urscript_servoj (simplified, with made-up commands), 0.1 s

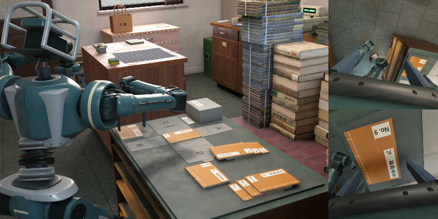R joints 78 37 -81 108 -98 95 32, 423 -125 48, -1 -1 -100, 63 -78 0, 110. L joints 108 44 -83 115 111 -102 -63, 370 154 225, 0 0 -100, 67 -74 0, 110. Torso joints 252. Base. Camera -1055 -912 726, 87 36 -34, 37 -93 -5
right: servoj([1.3644, 0.6421, -1.4211, 1.8872, -1.7135, 1.6569, 0.5504])
right: rq_move(0)
left: servoj([1.8878, 0.7659, -1.4417, 2.0148, 1.9356, -1.7830, -1.1042])
left: rq_move(0)
set_torso([0.252])
set_base([0.000, 0.000, 0.0000])

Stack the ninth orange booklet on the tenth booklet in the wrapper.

right: servoj([1.3582, 0.5924, -1.4291, 1.8387, -1.7344, 1.6424, 0.5520])
set_base([0.000, 0.000, -0.0004])
